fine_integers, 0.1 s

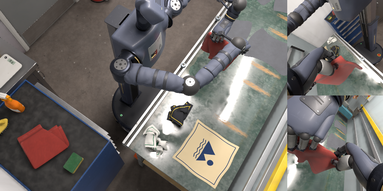R 478 266 368, 0 -1 -100, 17 98 -1, 2, tips 19 43 122, 21 61 126, 4 59 125, -12 53 122, -27 54 109. L 343 290 368, 0 0 -100, 18 98 0, 1, tips 15 -44 121, 22 -60 126, 3 -59 125, -13 -55 122, -28 -54 109. Base. Camera 490 -644 1581, -22 31 -92, 84 55 -2
47797,26618,36777,2724,31282,-98,245,1871,4263,12215,2104,6134,12624,411,5882,12537,-1231,5328,12199,-2722,5403,10920,34251,28968,36802,-2782,-31248,-50,94,1519,-4379,12148,2244,-6007,12621,321,-5938,12538,-1260,-5478,12234,-2811,-5433,10909,0,0,0

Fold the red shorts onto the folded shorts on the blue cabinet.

47938,26561,38864,2758,31254,-113,0,2114,7658,10083,1980,3492,11488,475,4599,11940,-1216,5249,12171,-2715,5398,10920,34274,28998,38988,-2775,-31265,-64,0,2090,-7719,10110,1923,-3356,11407,440,-4675,11944,-1218,-5214,12127,-2799,-5411,10904,18,-1,2
